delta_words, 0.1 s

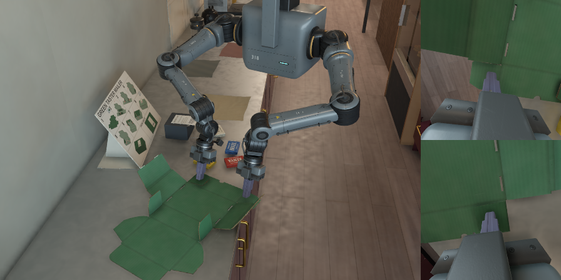R -83 1039 1317, -18 95 -25, -82 0 57, 0. L 94 1030 1193, -18 95 -26, -82 0 57, 0. Base. Camera 1063, -2 55 84, 100 4 0

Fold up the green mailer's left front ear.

R right 1 down 4 away 1 open 1 L right 41 down 1 near 27 tipaway 0 open 1 B500500500
